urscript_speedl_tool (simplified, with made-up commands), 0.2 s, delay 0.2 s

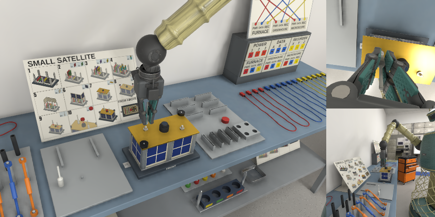R -7 536 712, -1 100 0, 94 1 35, 11. Camera 1518, 5 57 82, 100 -9 0

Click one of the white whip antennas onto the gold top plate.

speedl(in_tool([-0.001, -0.001, 0.038, -0.06, -0.01, 0.00]), a=5)
rq_move(254)
